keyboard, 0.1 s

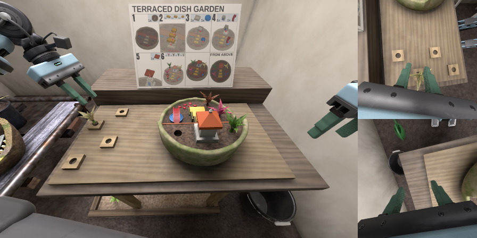R 367 230 178, 2 100 0, -100 2 -3, 62. L -302 235 324, 44 88 -14, -29 -1 -96, 30. Base. Head 9 46. Camera 377, 0 72 69, 100 0 0

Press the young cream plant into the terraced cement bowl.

L> a16 f5 e1
